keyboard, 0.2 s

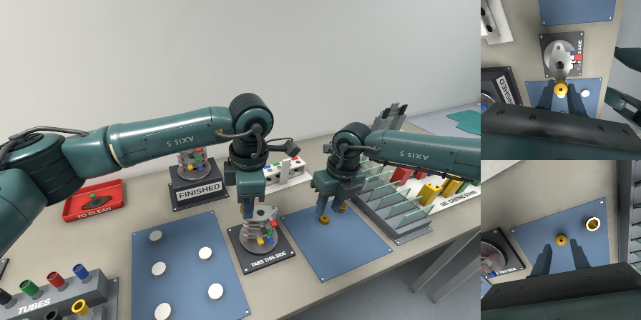R 227 456 394, -1 100 -1, 96 1 28, 36. L 14 368 323, 0 100 0, 7 0 -100, 25. Base. Head 0 37. Camera 506, 0 60 80, 100 0 0

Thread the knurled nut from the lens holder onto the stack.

R> d1 f9 s1 L> x4
